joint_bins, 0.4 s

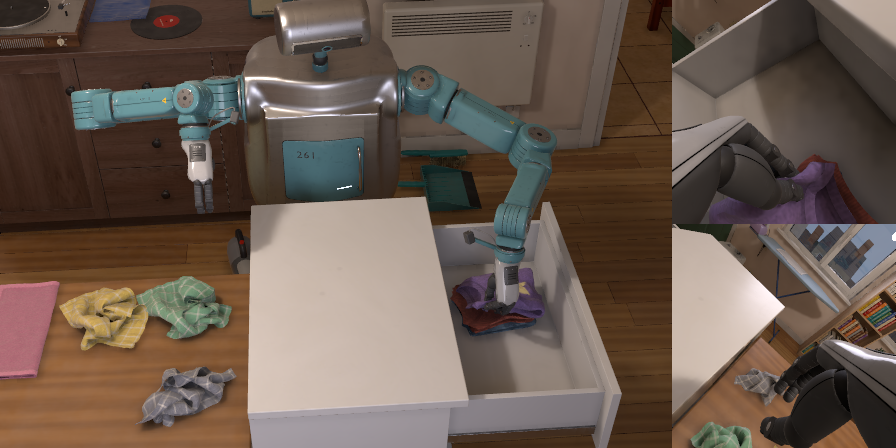R joints 124 72 -80 138 85 -91 66, 408 -260 342, 0 0 -100, 100 0 0, 30, tips 15 25 124, 21 69 125, 4 69 125. L joints 72 59 -62 89 72 -78 43, 539 356 116, -35 -21 -91, -90 -21 39, 0, tips 15 -35 126, 22 -50 126, 3 -51 127. Torso joints 241. Base. Camera 1986 -29 1600, -76 2 -65, 5 100 -2

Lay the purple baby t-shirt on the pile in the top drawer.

128 128 128 128 128 128 128 78 128 128 128 128 128 128 128 128 128 134 126 120 130 128 128 145 0 128 128 128 128 128 128 128 128 128 128 128 128 128
